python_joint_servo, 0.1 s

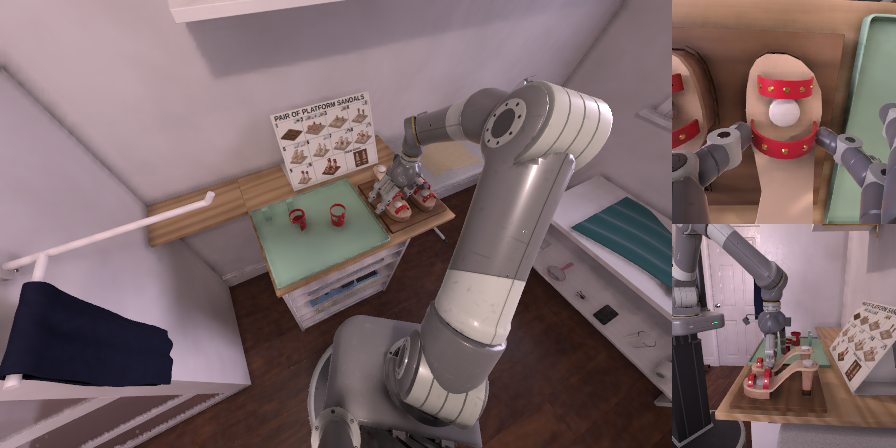R joints 14 37 22 95 -31 61 -126, 635 32 79, -2 2 -100, -55 83 3, 60, tips 0 -43 176, 30 99 175, 0 40 178, -30 95 176. Torso joints 813. Camera 11 168 757, 56 9 -82, 15 -99 0
arm.servo_j([0.242, 0.644, 0.386, 1.659, -0.544, 1.063, -2.205])
arm.gripper.move(0.060)
arm.move_thumb(0.000, -0.043, 0.176)
arm.move_index(0.030, 0.099, 0.175)
arm.move_middle(0.000, 0.040, 0.178)
arm.move_ring(-0.030, 0.095, 0.176)
torso.move(0.813)

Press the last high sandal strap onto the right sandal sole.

arm.servo_j([0.241, 0.647, 0.385, 1.659, -0.544, 1.059, -2.202])
arm.gripper.move(0.045)
arm.move_thumb(0.000, -0.018, 0.170)
arm.move_index(0.030, 0.098, 0.175)
arm.move_middle(0.000, 0.004, 0.166)
arm.move_ring(-0.030, 0.096, 0.175)
